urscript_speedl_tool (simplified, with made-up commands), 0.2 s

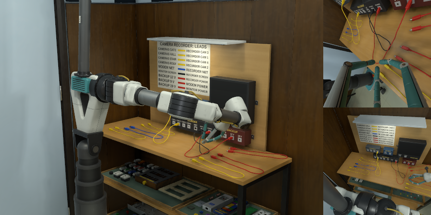R 207 614 1922, -41 70 58, 41 71 -57, 14, tips 0 -14 200, 12 7 200, -11 7 200. Base. Camera 717, 0 23 97, 100 1 0

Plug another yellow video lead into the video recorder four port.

speedl(in_tool([-0.036, 0.182, -0.046, -0.01, -0.13, -0.10]), a=5)
rq_move(234)
set_thumb([0.000, 0.000, 0.000])
set_index([0.000, 0.000, 0.000])
set_middle([0.000, 0.000, 0.000])
set_base([0.000, 0.000, 0.00])
